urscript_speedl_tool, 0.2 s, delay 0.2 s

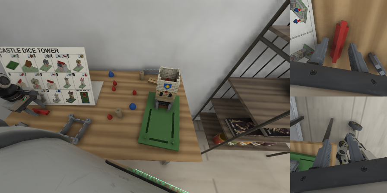R 399 286 57, 0 100 0, 27 0 -96, 33. L -559 498 292, 1 100 1, -21 1 -98, 42. Base. Head 20 53. Camera 526, 0 79 61, 100 0 0

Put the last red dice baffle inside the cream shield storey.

speedl(in_tool([0.000, 0.000, 0.000, 0.00, 0.00, 0.00]), a=5) # right
rq_move(178) # right
speedl(in_tool([0.000, 0.000, 0.003, 0.00, 0.00, 0.00]), a=5) # left
rq_move(157) # left
set_base([0.000, 0.000, 0.00])
set_head([0.00, 0.00])
